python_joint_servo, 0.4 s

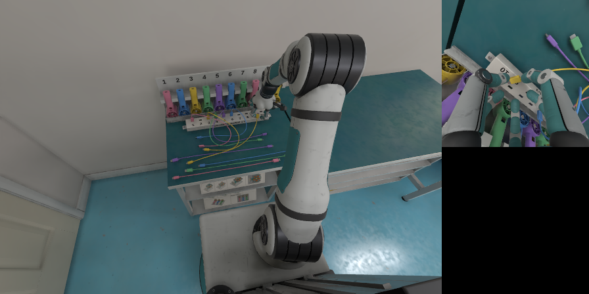R joints 14 31 101 2 33 -97, 648 -137 80, 24 -3 -97, 15 99 0, 45, tips 0 -30 147, 29 -10 146, 18 25 147, -18 25 147, -29 -9 146. Torso joints 622. Base. Head -10 56. Camera 13 174 756, 55 -10 -83, -17 -99 0
arm.servo_j([0.240, 0.547, 1.765, 0.044, 0.584, -1.691])
arm.gripper.move(0.045)
arm.move_thumb(0.000, -0.030, 0.147)
arm.move_index(0.029, -0.010, 0.146)
arm.move_middle(0.018, 0.025, 0.147)
arm.move_ring(-0.018, 0.025, 0.147)
arm.move_little(-0.029, -0.009, 0.146)
torso.move(0.622)
base.move(0.000, 0.000, 0.000)
head.move(-0.172, 0.973)

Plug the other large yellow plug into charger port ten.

arm.servo_j([0.242, 0.536, 1.769, 0.043, 0.595, -1.691])
arm.move_index(0.029, -0.009, 0.146)
